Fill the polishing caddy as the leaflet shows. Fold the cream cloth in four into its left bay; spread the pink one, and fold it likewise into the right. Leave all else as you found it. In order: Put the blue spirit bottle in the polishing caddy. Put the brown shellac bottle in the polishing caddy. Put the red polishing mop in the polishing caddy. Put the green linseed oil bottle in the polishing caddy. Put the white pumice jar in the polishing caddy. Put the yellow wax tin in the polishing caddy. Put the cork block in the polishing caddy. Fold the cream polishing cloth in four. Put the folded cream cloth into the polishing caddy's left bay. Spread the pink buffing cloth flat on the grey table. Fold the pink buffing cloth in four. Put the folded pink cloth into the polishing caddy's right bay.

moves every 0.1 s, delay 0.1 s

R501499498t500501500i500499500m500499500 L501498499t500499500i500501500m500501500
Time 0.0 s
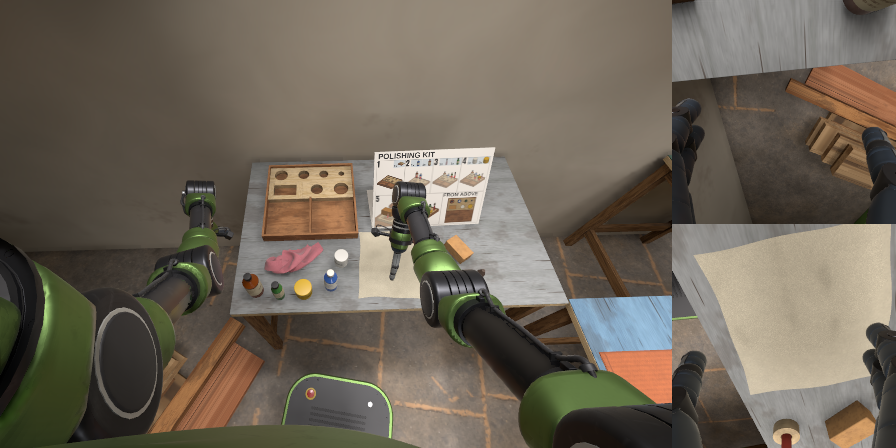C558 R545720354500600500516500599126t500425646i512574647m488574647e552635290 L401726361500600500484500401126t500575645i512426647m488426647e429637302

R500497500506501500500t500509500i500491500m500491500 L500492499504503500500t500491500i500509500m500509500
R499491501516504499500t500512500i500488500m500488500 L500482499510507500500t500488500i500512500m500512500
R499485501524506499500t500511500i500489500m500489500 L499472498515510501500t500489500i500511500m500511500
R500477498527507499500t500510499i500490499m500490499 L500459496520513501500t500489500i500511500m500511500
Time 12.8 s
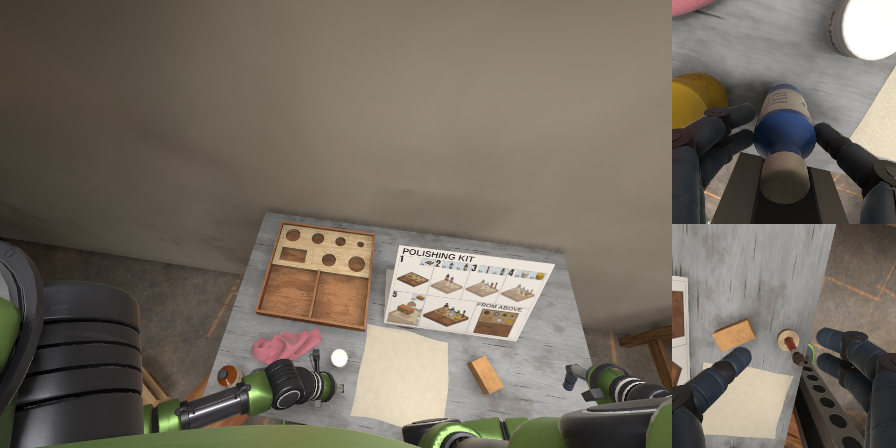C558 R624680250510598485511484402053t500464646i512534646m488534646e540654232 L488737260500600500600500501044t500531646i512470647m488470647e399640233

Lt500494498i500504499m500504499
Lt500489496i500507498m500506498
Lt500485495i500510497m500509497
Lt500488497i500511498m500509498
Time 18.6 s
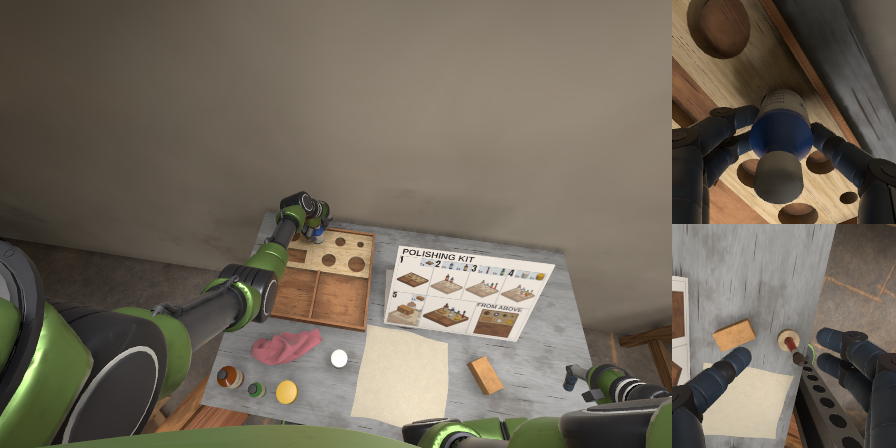C558 R624680250510598485511484402053t500464646i512534646m488534646e540654231 L482735385497600500576502565036t500526645i512473646m488474646e455642296

hold
L499499499
L499499499
hold
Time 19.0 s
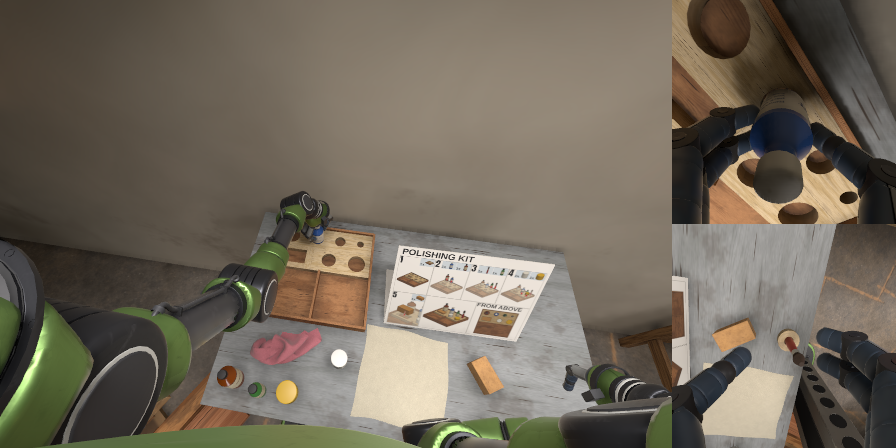C558 R624680250510598485511484402053t500464646i512534646m488534646e540654231 L482735385497600499576502565036t500526645i512473646m488474646e455642296

hold
Lt500491498i500510498m500508498
Lt500497499i500503499m500503499
Lt500501500i500499500m500499500
Lt500502500i500498500m500498500
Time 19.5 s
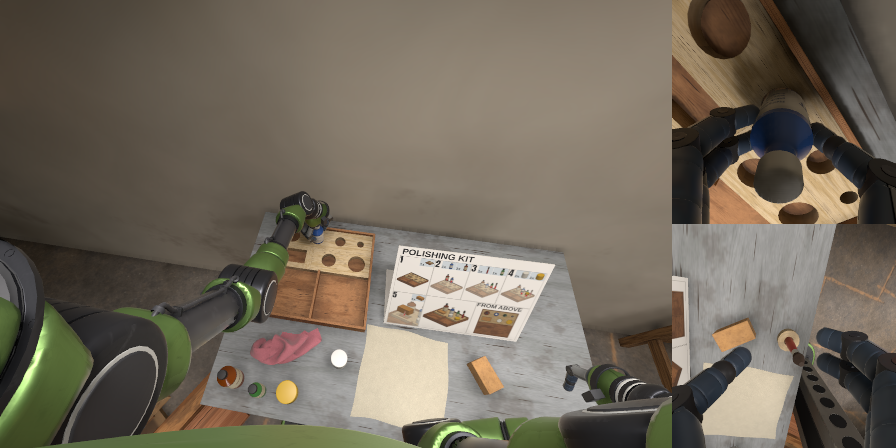C558 R624680250510598485511484402053t500464646i512534646m488534646e540654231 L482735385497600499576502565036t500527645i512473646m488474646e455642296

Lt500503500i500497500m500496500
Lt500504500i500496500m500496500
Lt500506500i500494500m500493500
hold
Lt500504500i500497500
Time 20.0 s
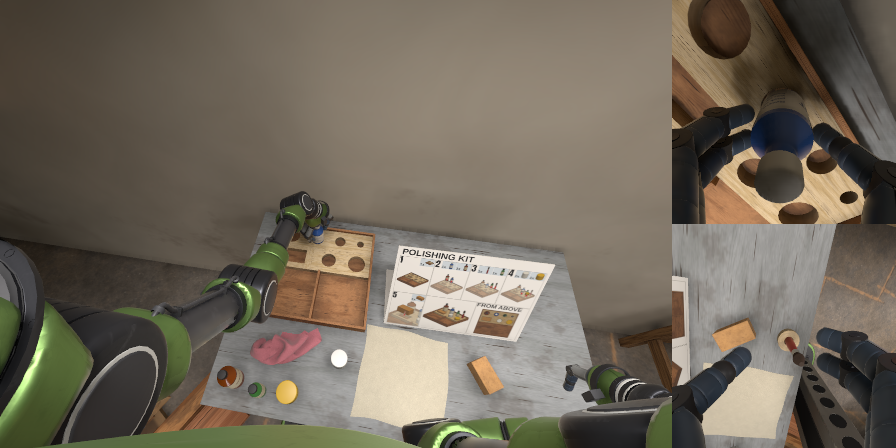C558 R624680250510598485511484402053t500464646i512534646m488534646e540654231 L482735385497600499576502565048t500533645i512467646m488468646e455642296

hold
hold
Lt500501501m500499501
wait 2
L500486499
L499471498
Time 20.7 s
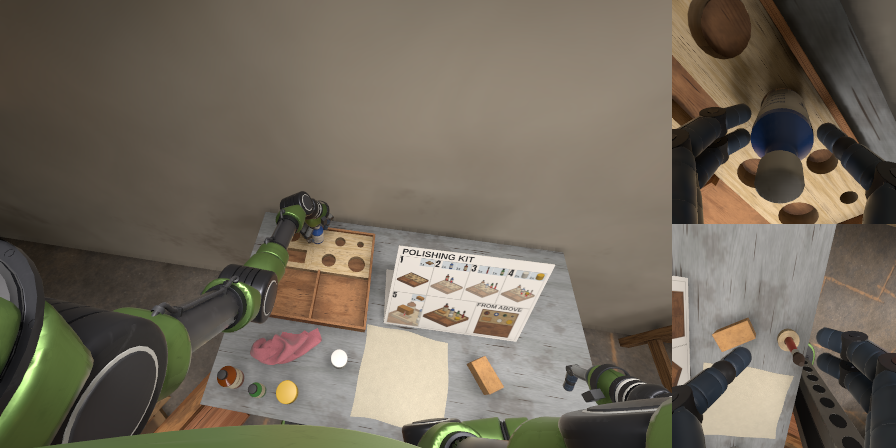C558 R624680250510598485511484402053t500464646i512534646m488534646e540654231 L482734385497600499576502565054t500536646i512465646m488465647e455642296

L497452497
L492442493501499501500
L477447481501498503500
L460460468502497504500
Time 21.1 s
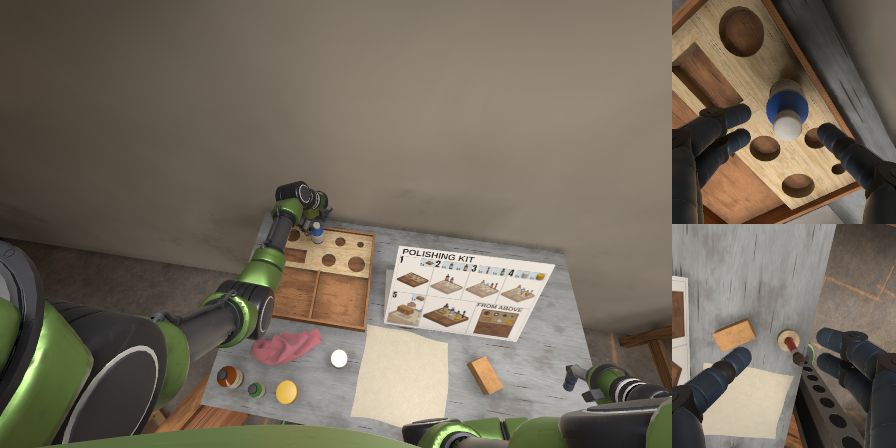C558 R624680250510598485511484402053t500464646i512534646m488534646e540654231 L481718383497600501576502566054t500536646i512465646m488465647e453646289

L448472458502496505500
L444477455503496505500
L443478454503496506500
L443478454503496506500
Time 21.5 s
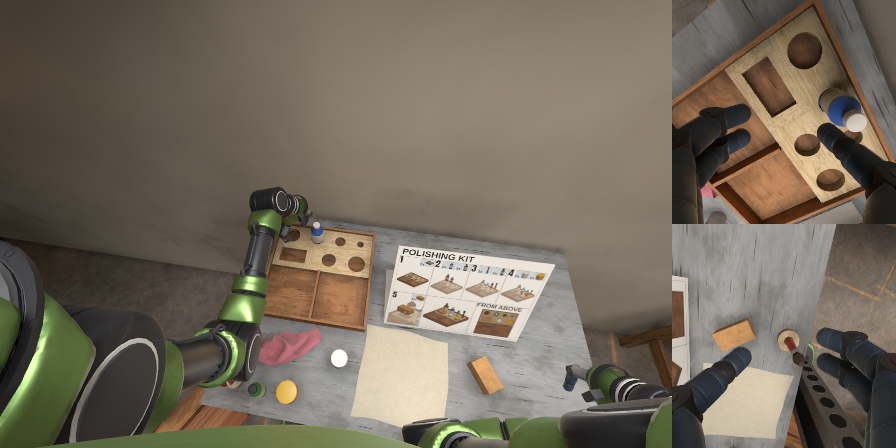C558 R624680250510598485511484402053t500464646i512534646m488534646e540654231 L464708370492600504572503569054t500536646i512465646m488465647e448652272

L443479454502496506500
L443479454502496506500
L443479454502496506500
L443479454503496506500
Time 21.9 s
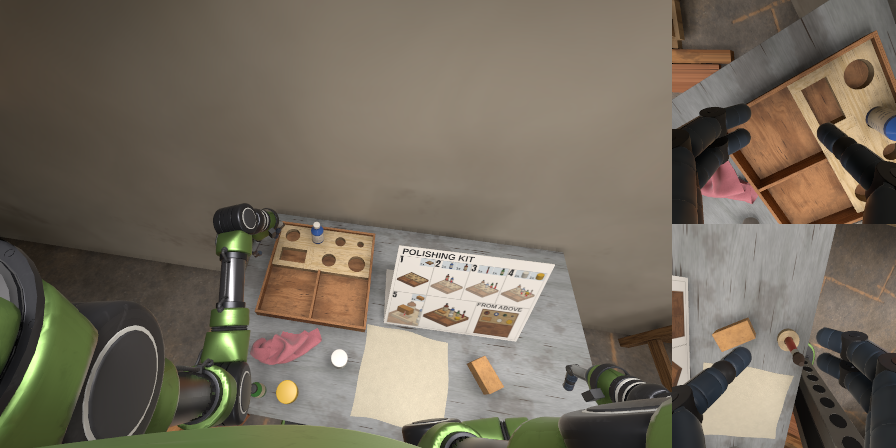C558 R624680250510598485511484402053t500464646i512534646m488534646e540654232 L443700354485599507569505573054t500536646i512465646m488465647e446655254

L443479454503496506500
L443479454503496506500
L443478455503496506500
L443478455502496506500
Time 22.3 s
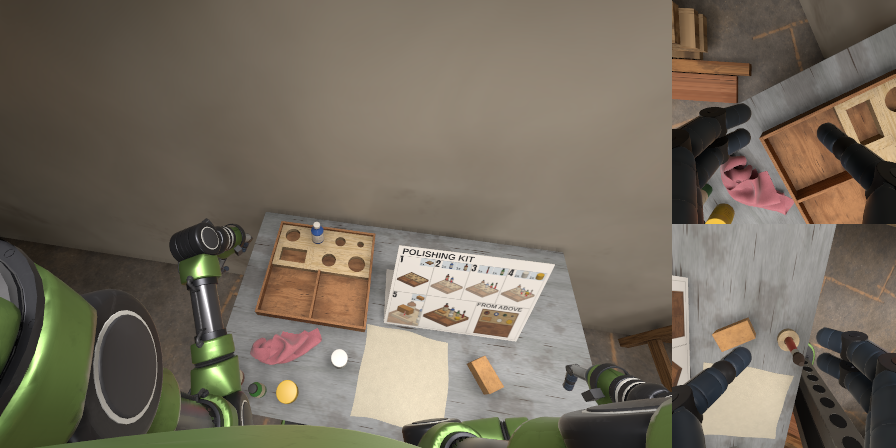C558 R624680250510598485511484402053t500464646i512534646m488534646e540654232 L423692339479597510565506576054t500536646i512465646m488465647e449654240

L443479455502496506500
L443479454502496507500
L443479454503496507500
L442479455503496506500
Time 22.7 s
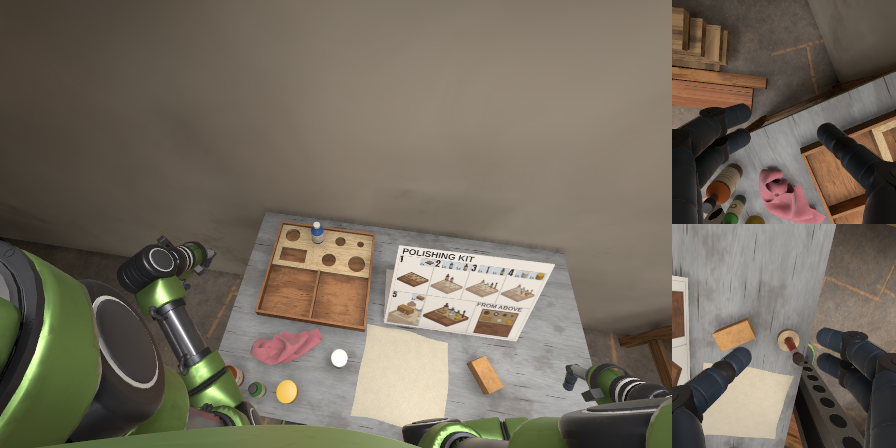C558 R624680250510598485511484402053t500464646i512534646m488534646e540654232 L403685323472595513561508579054t500536646i512465646m488465647e456653235

L442479455503496506500
L442479455502495506500
L442479455502495506500
L442480455502496506500
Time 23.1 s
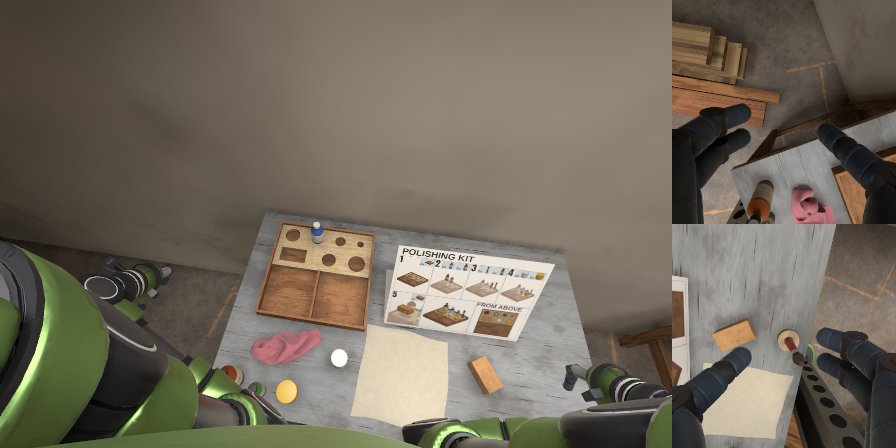C558 R624680250510598485511484402053t500464646i512534646m488534646e540654232 L383677307465592515556508582054t500536646i512465646m488465647e461653240

L443480455503496506500
L447481457502496506500
L456484465502497505500
L467488474501497504500
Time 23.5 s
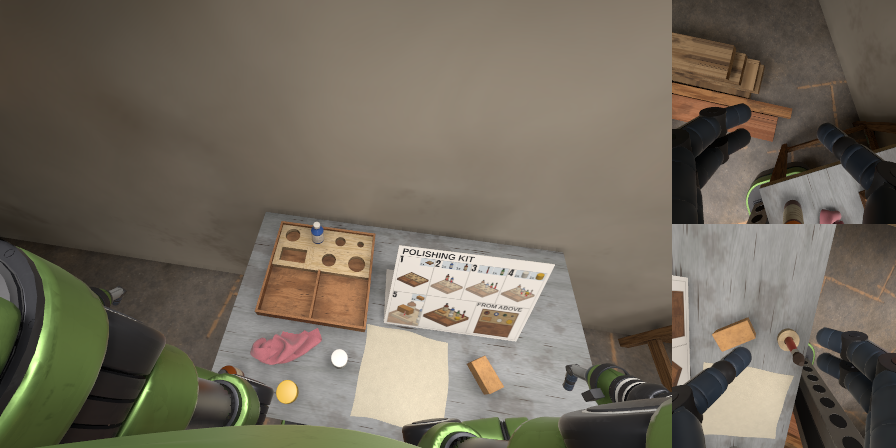C558 R624680250510598485511484402053t500464646i512534646m488534646e540654232 L364670292458589517552508585054t500536646i512465646m488465647e456654248

L481493485
L492496493500499501500
L498499498
hold
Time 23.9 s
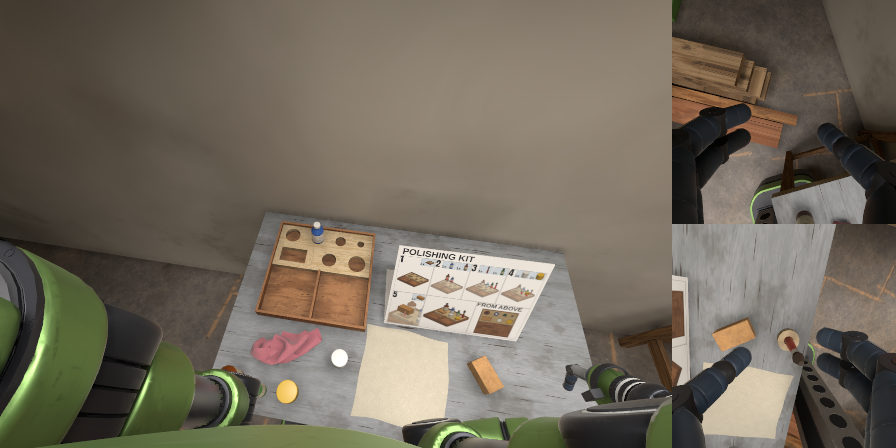C558 R624680250510598485511484402053t500464646i512534646m488534646e540654232 L358667288456588517550509586054t500536646i512465646m488465647e450655250

hold
hold
B499494500
B498484500
B497472500
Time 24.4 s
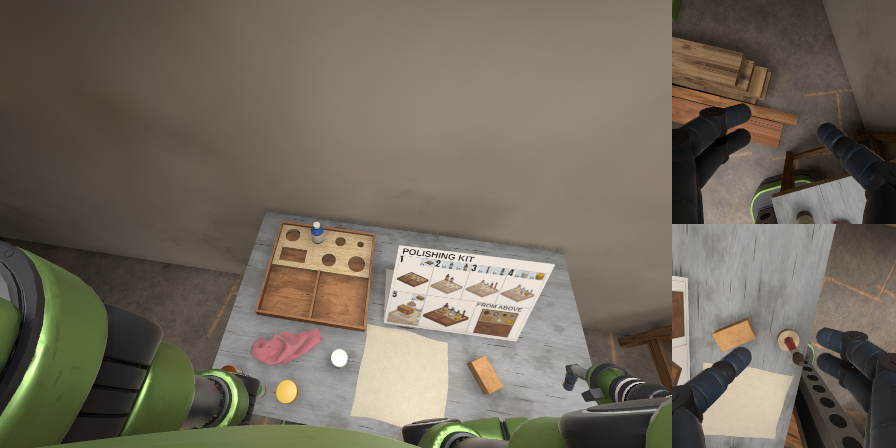C558 R624680250511598485511484402053t500464646i512534646m488534646e541654231 L358668287456588516550509586054t500536646i512465646m488465647e451655250

B496462500
B495453500
B494446500
B494442500
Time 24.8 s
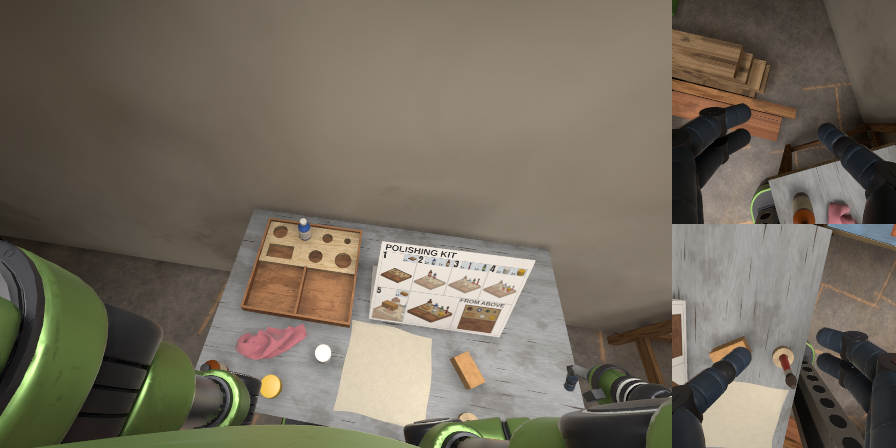C558 R625680250511598485511484402053t500464646i512534646m488534646e543654231 L359668287456588516550509586054t500536646i512465646m488465647e452655250

B494440500
B494440500
B493442501
B494446501
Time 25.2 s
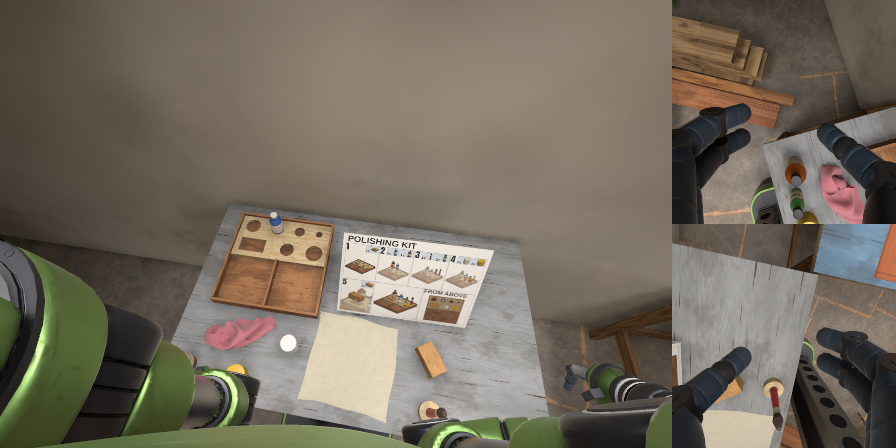C558 R624680250510598485511484402053t500464646i512534646m488534646e540654232 L358667288456588516550509586054t500536646i512465646m488465647e449655250

B495452500
B496461500
B497471500
B498481500
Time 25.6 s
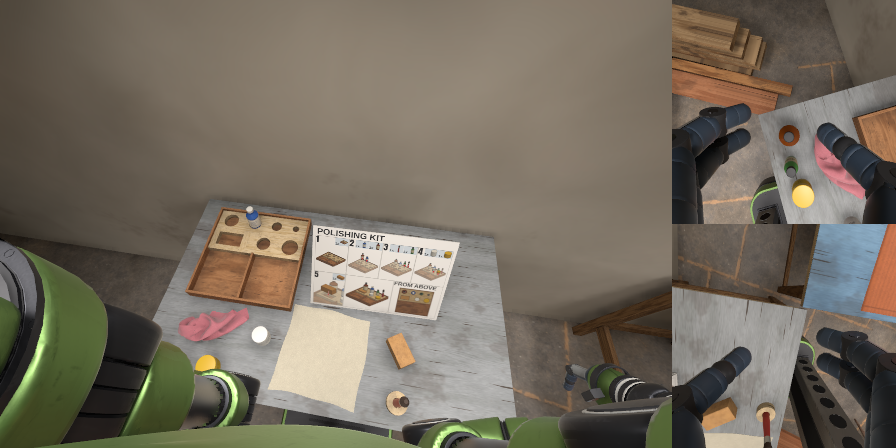C558 R623680251510598485511484402053t500464646i512534646m488534646e539654232 L357667288455588517550509586054t500536646i512465646m488465647e449655251

hold
hold
hold
hold
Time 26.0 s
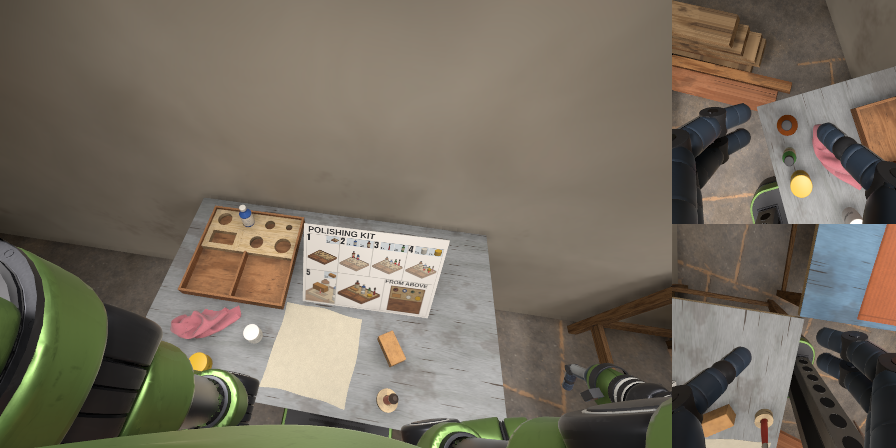C558 R623680250510598485511484402053t500464646i512534646m488534646e539654232 L357667288456588517550509586054t500536646i512465646m488465647e448655251

hold
hold
hold
hold
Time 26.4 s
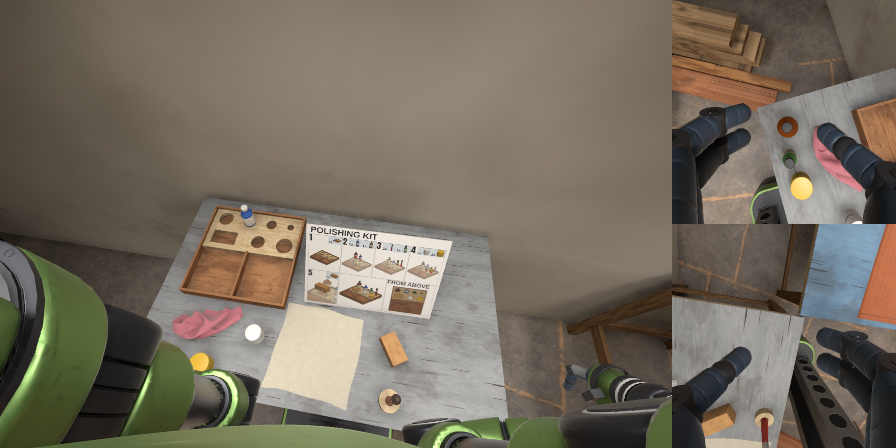C558 R624680250511598485511484402053t500464646i512534646m488534646e541654232 L358668288456588516550509586054t500536646i512465646m488465647e450655250

hold
hold
R499501500 L499502500
R500506499e500506500 L500506499e500506500
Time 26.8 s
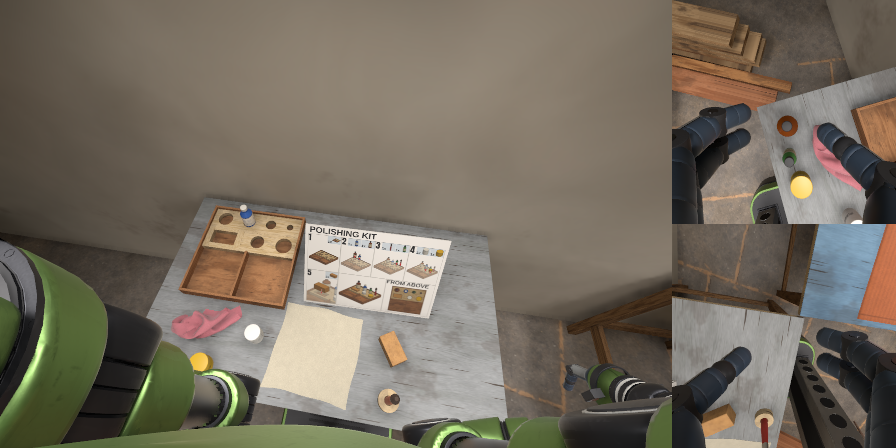C558 R624680250510598485511484402053t500464646i512534646m488534646e540654232 L358668288456588516550509586054t500536646i512465646m488465647e450655250

R501514499e500514500 L501513499e500514500
R501522499e500522500 L501521499e500522500
R500528500e499525500 L501527500e502525500
R500530500e498526500 L500530500e502526500
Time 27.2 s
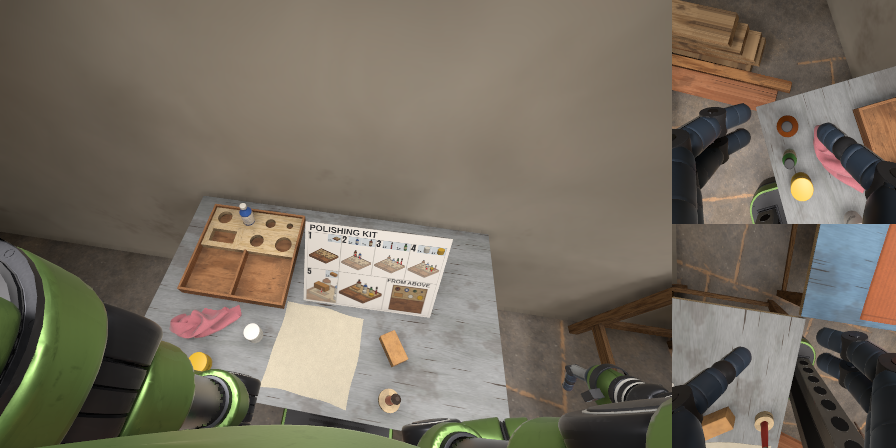C558 R624680250510598485511484402053t500464646i512534646m488534646e540654232 L358668288456588516550509586054t500536646i512465646m488465647e450655250

R500530500e498526500 L500530499e502526500
R500527499e499526500 L500528499e501526500
R500526499e500526500 L500526499e500526500
R500526499e500526500 L500526499e500526500
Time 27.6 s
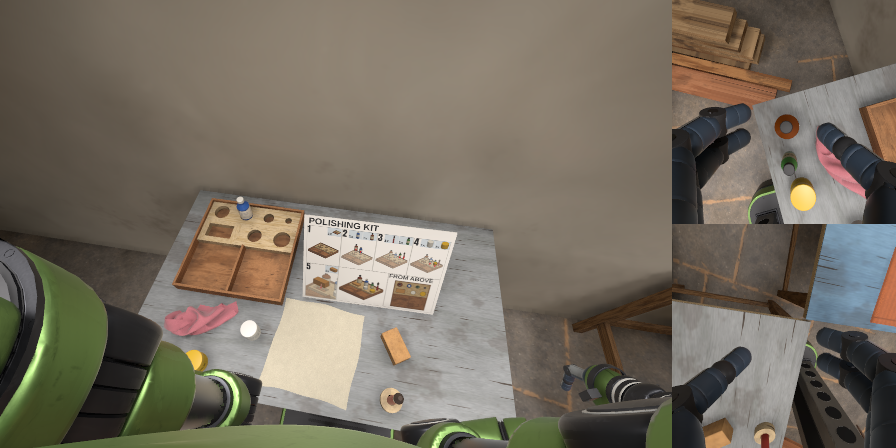C558 R624682250510598485511484402053t500464646i512534646m488534646e540654232 L358669288456588516550509586054t500536646i512465646m488465647e451655250

R501525499e500526500 L500525499e500526500
R501525500e500526500 L500525500e500526500
R500525500e500526500 L500525500e500526500
R500525500e500526500 L500525500e500526500
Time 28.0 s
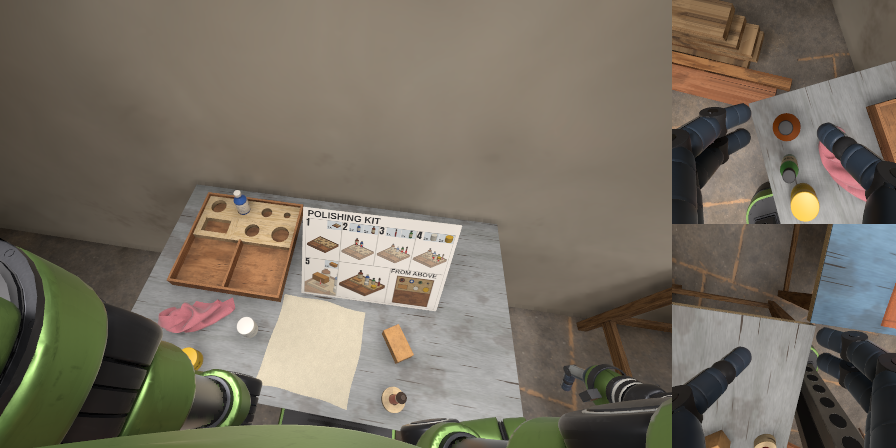C558 R624682250510598485511484402053t500464646i512534646m488534646e540654232 L358669288456588516550509586054t500536646i512465646m488465647e451655250

R500524499e501526500 L500523499e499526500
R500519499e503526500 L500518499e497526501
R500512499e503519500 L500511499e497518501
hold
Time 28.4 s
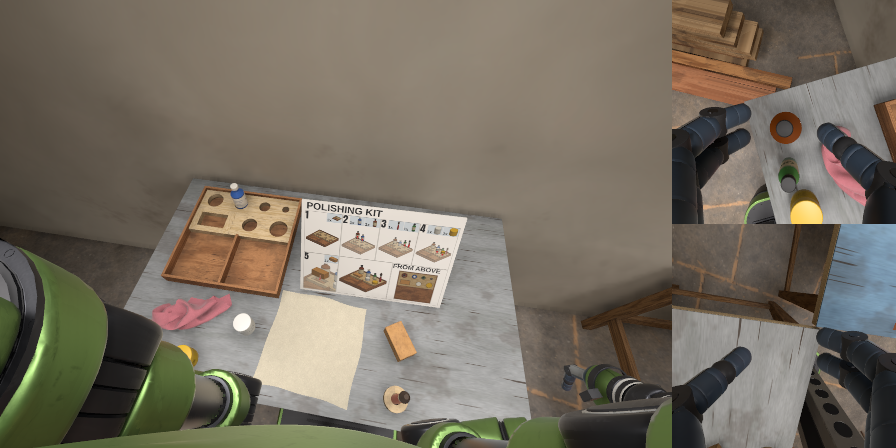C558 R624681250510598485511484402053t500464646i512534646m488534646e540654232 L358669288456588517550509586054t500536646i512465646m488465647e450655250

hold
hold
L500503500500496497500t500505500i500495500m500495500
L500505500500492494500t500509500i500491500m500491500
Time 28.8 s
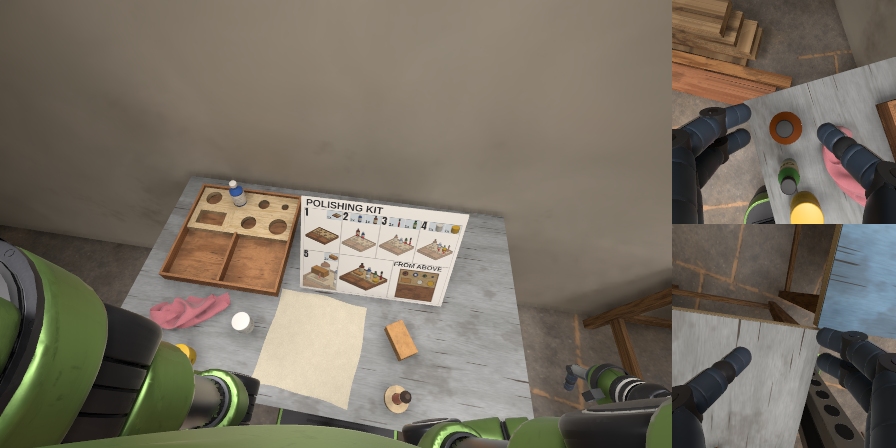C558 R624680250510598485511484402053t500464646i512534646m488534646e540654232 L358667288456588516550509586054t500536646i512465646m488465647e450655250

L499507500500486490500
L499509500500480486500
L498512500500476483500
L498513500500473482500
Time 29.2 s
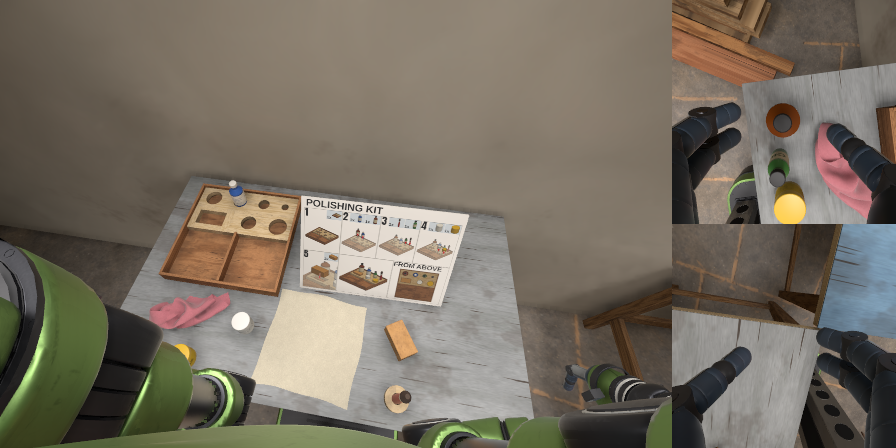C558 R624680250510598485511484402053t500464646i512534646m488534646e540654232 L358670288466594509534503594071t500545646i512457646m488457647e447655251

L498514499501472481500
L498514499501473481500
L498512499501475483500
L498510499500479485500
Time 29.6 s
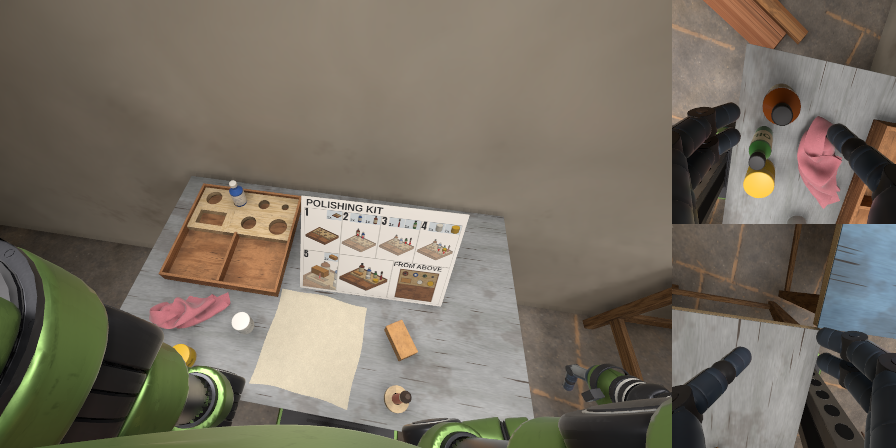C558 R624680250510598485511484402053t500464646i512534646m488534646e540654232 L357675287487599501501499600072t500545646i512457646m488456647e442655252

L499507499500484489500
L500505500500490493500
hold
L500501499500498499500
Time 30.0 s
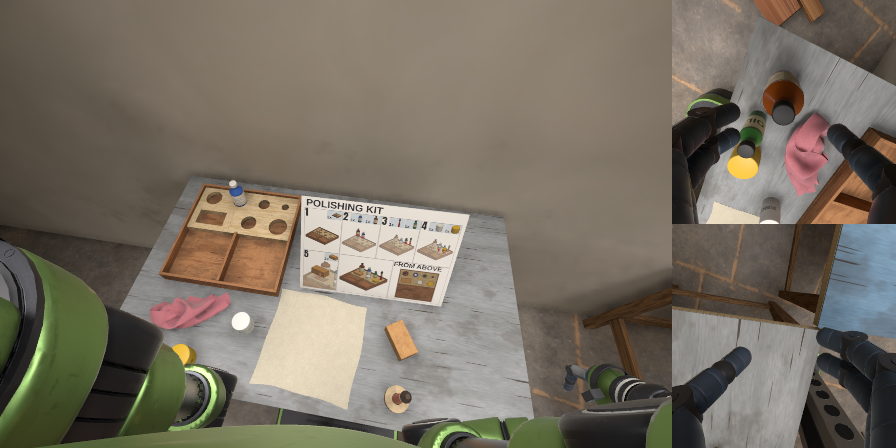C558 R624680250510598485511484402053t500464646i512534646m488534646e540654232 L357678287500600500483500598072t500545646i512457646m488456647e439654252

hold
L500499499
hold
L500501500
L501509500
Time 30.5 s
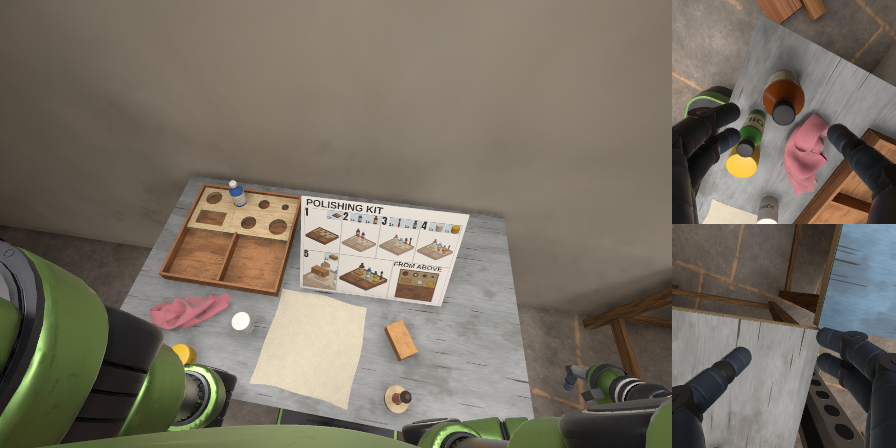C558 R624680250510598485511484402053t500464646i512534646m488534646e540654232 L357678287500600500482500598072t500545646i512457646m488456647e438654253

L501519499
L501530499
L501537499
L500539499
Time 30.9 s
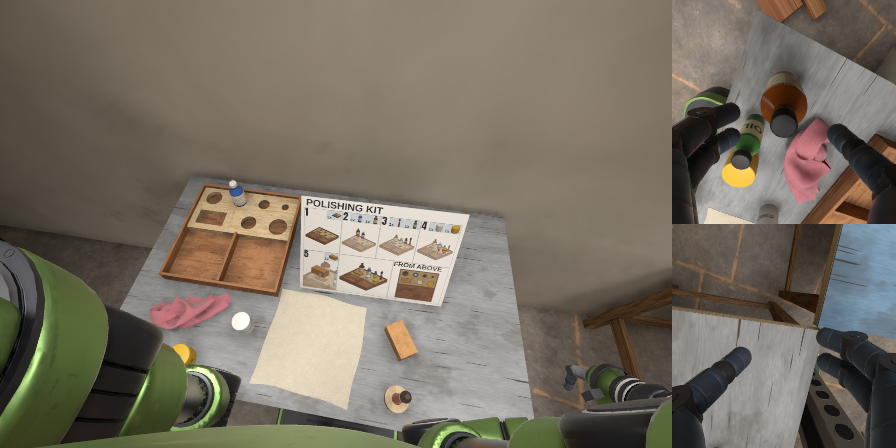C558 R624680250510598485511484402053t500464646i512534646m488534646e540654232 L357686287500600500482500598072t500545646i512457646m488456647e440655252

L500537499
L500530499
L501523499
L500513499
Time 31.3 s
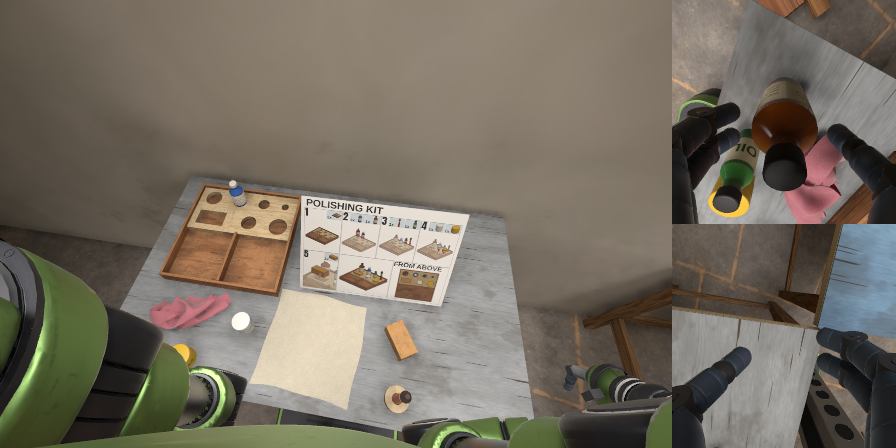C558 R624680250510598485511484402053t500464646i512534646m488534646e540654232 L357698287500600500482500598072t500545646i512457646m488456647e443655251

hold
hold
Lt500496500i500504501m500504500
Lt500489500i500512500m500512500
Lt500488500i500512500
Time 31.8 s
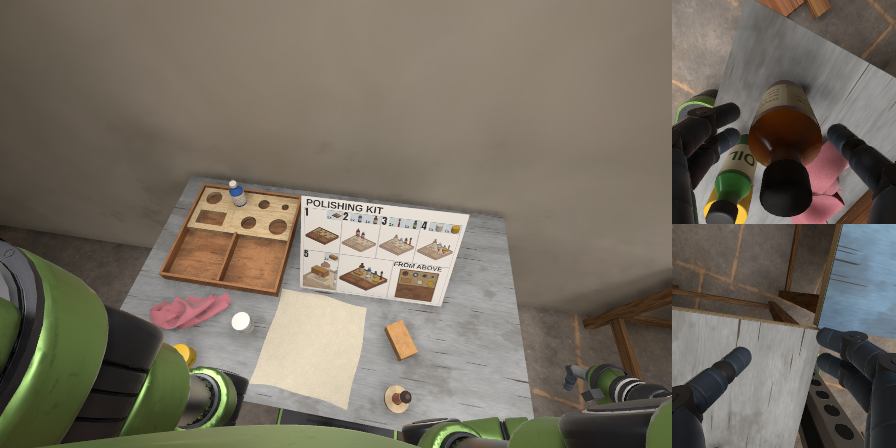C558 R624680250510598485511484402053t500464646i512534646m488534646e540654232 L357700287500600500482500598071t500545646i512457646m488457647e444655251

Lt500488500i500512500m500512500
Lt500498500i500502500m500502500
Lt500494498i500504499m500505499
Lt500488497i500508498m500508498
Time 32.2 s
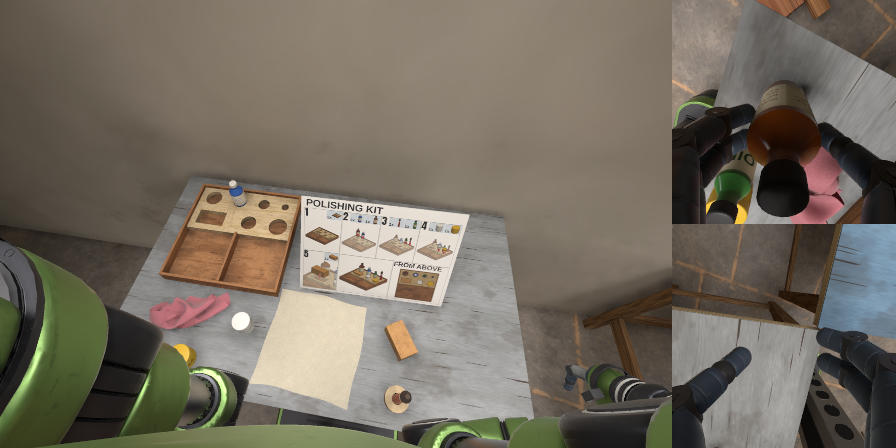C558 R624680250510598485511484402053t500464646i512534646m488534646e540654232 L357700287500600500482500598048t500534646i512469647m488469647e444655251

Lt500485496i500511498m500511498
Lm500510498
Lt500485496i500513497m500512497
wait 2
L501487500
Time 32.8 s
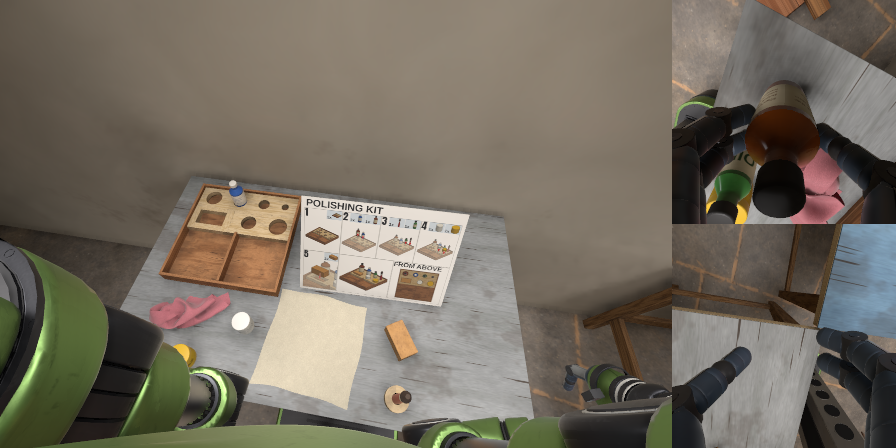C558 R624680250510598485511484402053t500464646i512534646m488534646e540654232 L357700287500600500482500598044t500531645i512470646m488470646e444655251

L501475500
L501463503
L502458507
L506461520500501500500
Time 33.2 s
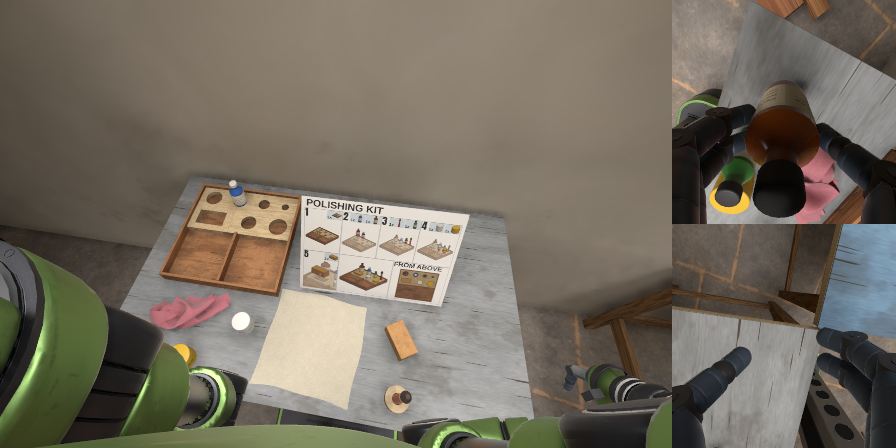C558 R624680250511598485511484402053t500464646i512534646m488534646e540654232 L357694287500600500482500598044t500531645i512470646m488470646e443655251

L511469534500502500500
L516482550500503500500
L518492560500503500500
L520499566500503499500
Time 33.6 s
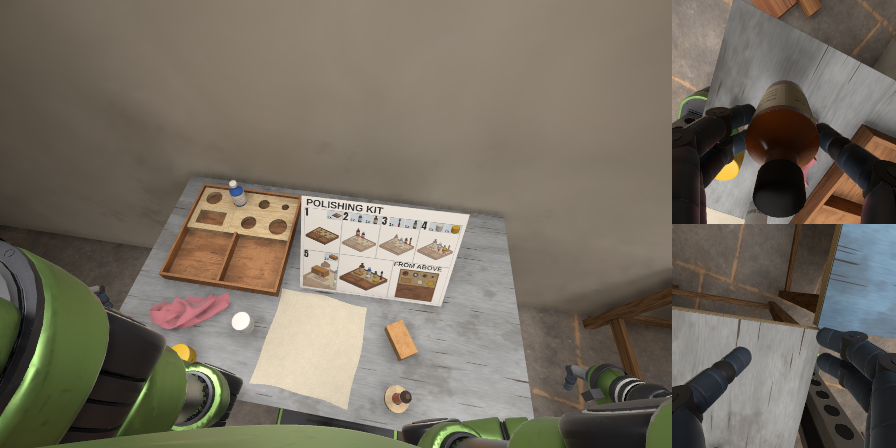C558 R624680250511598485511484402053t500464646i512534646m488534646e540654232 L360683298499600500484500599044t500531645i512470646m488470646e440655253

L521502568
L521502569501503500500
L521502569501503500500
L520501568501503500500
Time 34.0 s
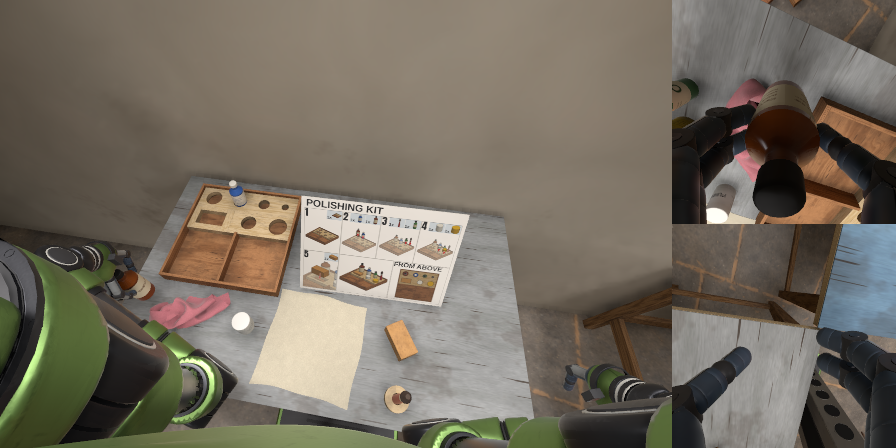C558 R624680250511598485511484402053t500464646i512534646m488534646e540654232 L368683322500600499487501599044t500531645i512470646m488470646e437654257

L520502568501503500500
L521501568
L521501568501503500500
L521501568501503500500
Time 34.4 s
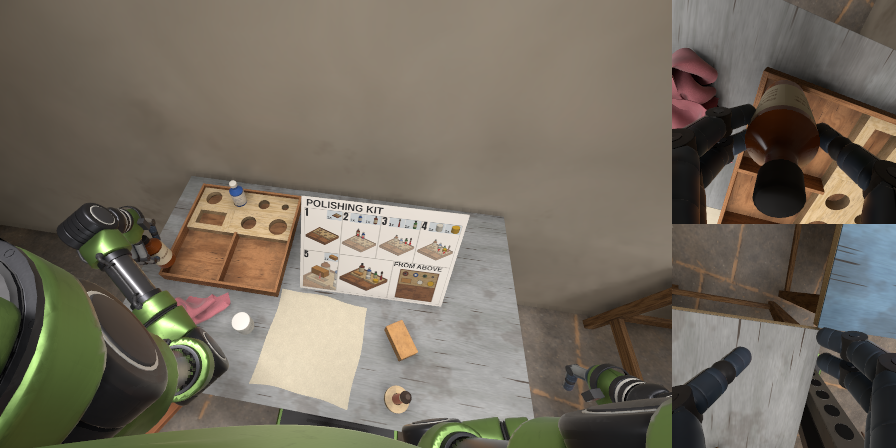C558 R624680250511598485511484402053t500464646i512534646m488534646e540654231 L375685346500600499490501600044t500531645i512470646m488470646e431652267

L520501568501503500500
L520501568501503500500
L520501568501503500500
L520501568501503501500
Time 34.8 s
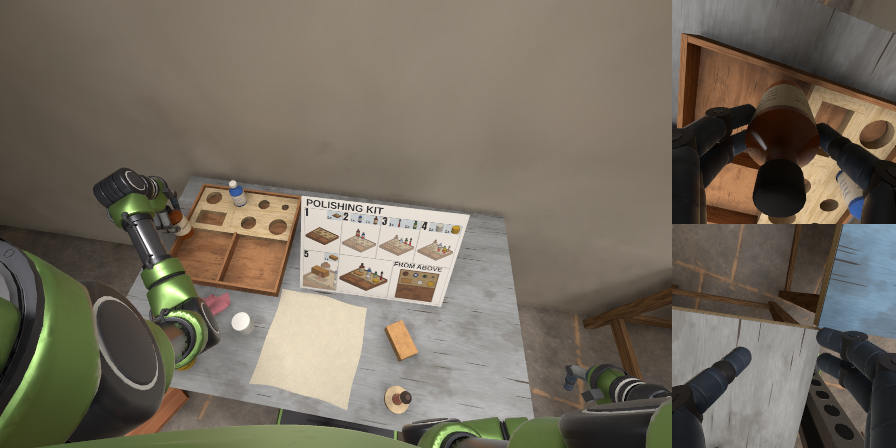C558 R624680250511598485511484402053t500464646i512534646m488534646e540654231 L382686370500600499494501600044t500531645i512470646m488470646e427647281

L520501567501503501500
L519501565
L518501559502502500500
L513506543502502500500
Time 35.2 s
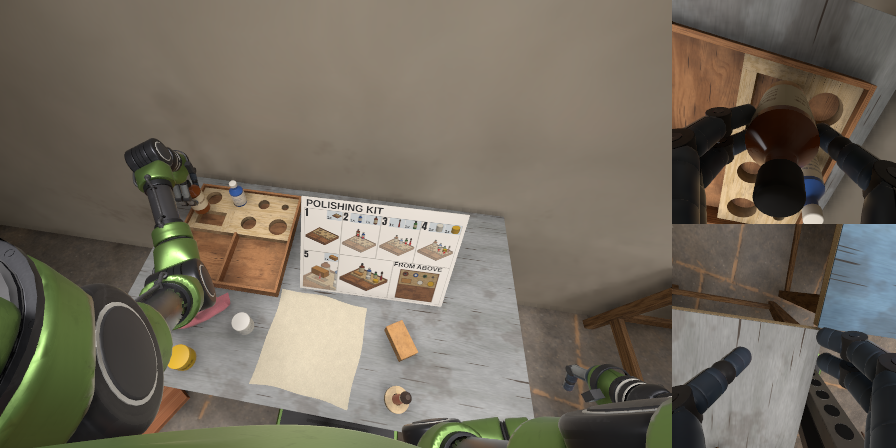C558 R624680250510598485511484402053t500464646i512534646m488534646e540654231 L390687397500600498498502600044t500531645i512470646m488470646e424636303

L508510526
L503509511
hold
hold
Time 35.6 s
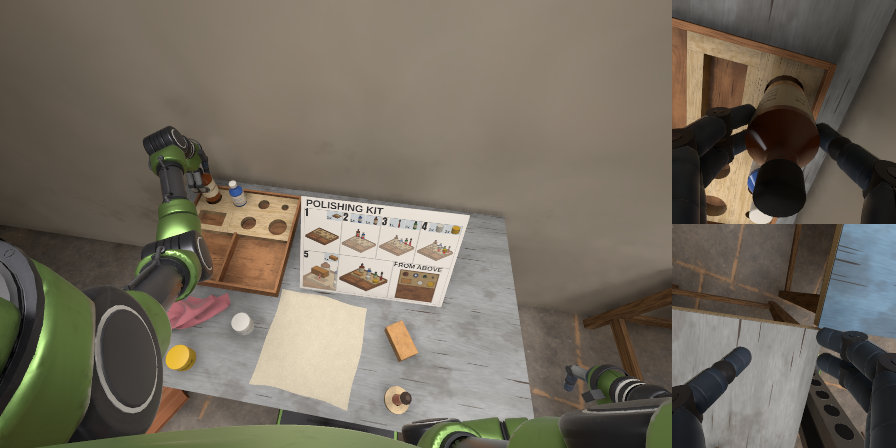C558 R624680249510598485511484402053t500464646i512534646m488534646e540654231 L393690406500600499499501600044t500531645i512470646m488470646e424631308

hold
hold
L500499499
L500501499498500501500
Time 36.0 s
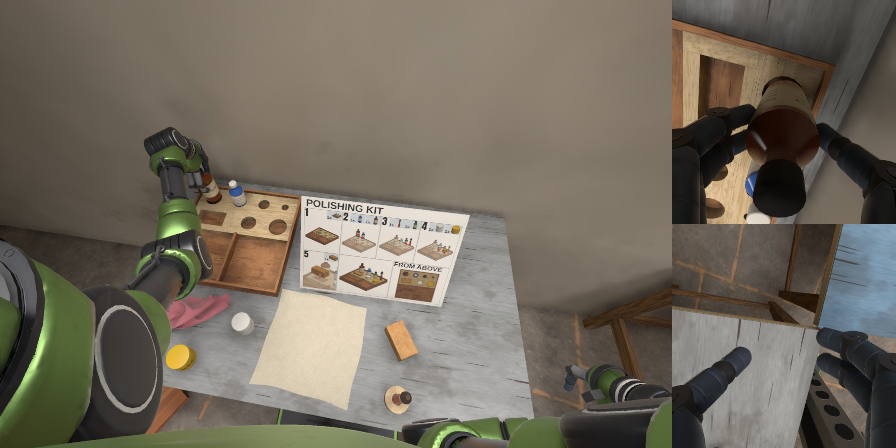C558 R624680250510598485511484402053t500464646i512534646m488534646e540654231 L392691407500600500499500600044t500531645i512470646m488470646e424631308

L500503499497500501500
L501504499
L501505498
L501504499
